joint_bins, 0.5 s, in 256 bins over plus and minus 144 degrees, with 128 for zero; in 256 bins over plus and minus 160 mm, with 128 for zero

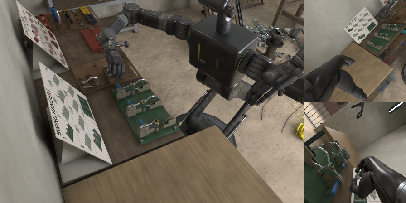R joints 103 73 -90 105 142 -42 -79, 517 -217 109, 41 38 -83, 7 89 45, 8, tips 17 30 106, 18 64 107, 6 43 74, -10 40 66, -21 39 60. L joints 128 80 -55 108 114 -109 12, 326 366 311, 0 0 -100, -87 49 0, 96, tips 15 12 123, 21 -106 124, 4 -106 125, -13 -107 122, -28 -104 102. Torso joints 171. Base. Camera 999 546 861, -48 -52 -71, -75 67 2

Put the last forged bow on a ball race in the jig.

125 125 132 107 134 111 117 23 128 128 128 128 128 128 128 128 128 128 128 128 128 128 128 128 128 128 128 128 128 128 255 128 128 128 128 128 128 128 128 128 128 128 128 128 128 128 128 128 128 128
